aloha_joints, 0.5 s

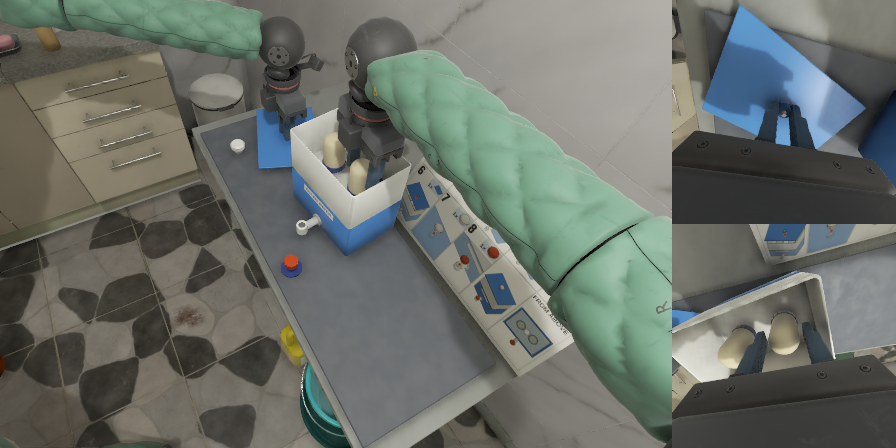R joints 108 21 -103 95 -74 82 85, 776 55 161, 0 1 -100, -25 -97 -1, 49. L joints 100 50 -107 96 95 -80 30, 827 319 31, 0 0 -100, -25 -97 0, 16. Torso joints 442. Camera 410 -225 664, 42 38 -82, 72 -69 5
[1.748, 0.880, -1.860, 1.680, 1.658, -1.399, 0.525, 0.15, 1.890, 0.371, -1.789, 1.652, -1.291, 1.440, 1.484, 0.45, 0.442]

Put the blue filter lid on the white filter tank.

[1.750, 0.879, -1.859, 1.679, 1.660, -1.403, 0.525, 0.00, 1.910, 0.382, -1.692, 1.672, -1.217, 1.572, 1.070, 0.42, 0.443]
